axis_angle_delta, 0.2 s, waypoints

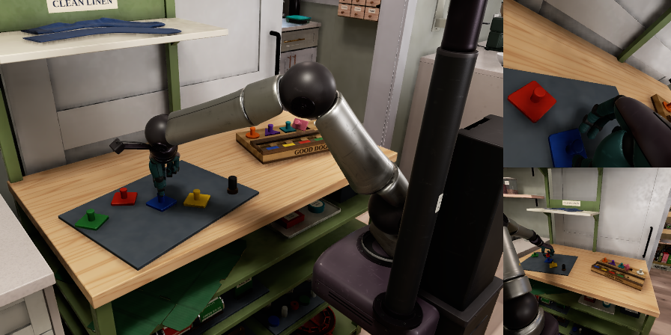R 574 282 62, 3 -2 -100, 89 -46 3, 29, tips 15 24 124, 24 69 126, 6 68 125, -10 40 66, -22 39 59. Base. Camera -322 758 625, 67 -59 -45, -66 -75 2

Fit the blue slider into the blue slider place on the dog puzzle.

position: -0.1 0.0 -1.8; gripper: 3.0; thumb: 0.0 0.0 0.0; index: 0.0 0.0 0.0; middle: 0.0 0.1 0.0; ring: 0.0 0.1 -0.1; little: 0.0 0.0 -0.1
